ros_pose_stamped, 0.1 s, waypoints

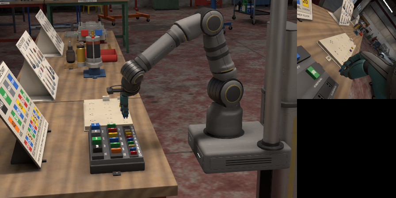R 419 -26 70, 1 -8 -100, 5 -100 8, 0, tips 13 34 105, 19 47 105, 5 46 105. Base. Camera 534 1672 628, -11 -95 -29, -99 12 -1
pose: {position: {x: 0.4193, y: -0.0262, z: 0.0701}, orientation: {x: 0.999, y: 0.026, z: 0.002, w: 0.040}}
gripper: {position: 0.0000}
thumb: {thumb_x: 0.0129, thumb_y: 0.0341, thumb_z: 0.1045}
index: {index_x: 0.0194, index_y: 0.0472, index_z: 0.1051}
middle: {middle_x: 0.0052, middle_y: 0.0463, middle_z: 0.1053}
base: {forward: 0.0000, left: 0.0000, turn_left: 0.000}

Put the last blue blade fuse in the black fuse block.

pose: {position: {x: 0.4188, y: 0.0345, z: 0.0590}, orientation: {x: 0.999, y: 0.008, z: 0.001, w: 0.038}}
gripper: {position: 0.0005}
thumb: {thumb_x: 0.0149, thumb_y: 0.0518, thumb_z: 0.0972}
index: {index_x: 0.0186, index_y: 0.0406, index_z: 0.1027}
middle: {middle_x: 0.0046, middle_y: 0.0381, middle_z: 0.1014}
base: {forward: 0.0003, left: 0.0011, turn_left: -0.001}
